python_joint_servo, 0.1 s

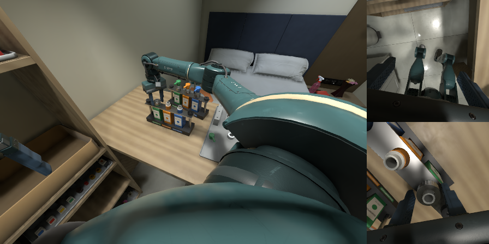R joints 80 41 -77 58 -98 92 -156, 584 -352 149, -1 3 -100, 14 99 2, 47. L joints 155 26 -132 120 -39 67 -119, 334 112 331, 0 0 -100, 0 -100 0, 110. Torso joints 415. Base. Head -45 45. Camera 87 -58 545, 50 -50 -71, -71 -71 0
right.servo_j([1.397, 0.720, -1.340, 1.010, -1.714, 1.606, -2.730])
right.gripper.move(0.047)
left.servo_j([2.699, 0.456, -2.297, 2.090, -0.688, 1.167, -2.085])
left.gripper.move(0.110)
torso.move(0.415)
base.move(0.000, 0.000, 0.000)
head.move(-0.786, 0.784)

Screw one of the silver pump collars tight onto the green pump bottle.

right.servo_j([1.397, 0.723, -1.339, 1.013, -1.713, 1.604, -2.743])
head.move(-0.784, 0.784)
